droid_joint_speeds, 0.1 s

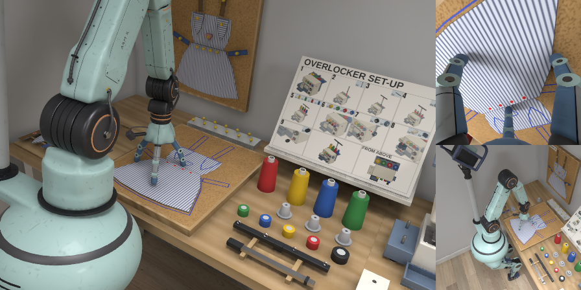R joints -6 20 139 -7 18 -16, 271 28 18, -9 -3 -100, 86 49 -9, 142, tips 0 -82 147, 72 41 146, -71 41 147. Torso joints 262. Base. Camera -525 -574 668, 78 40 -49, 50 -86 9

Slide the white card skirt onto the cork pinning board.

[0.08, -0.03, 0.09, 0.04, -0.08, -0.13, 0.06, 0.000, 0.000, 0.000, 0.000, 0.000, 0.000, 0.000, 0.000, 0.000, 0.000, 0.000, 0.000, 0.00]
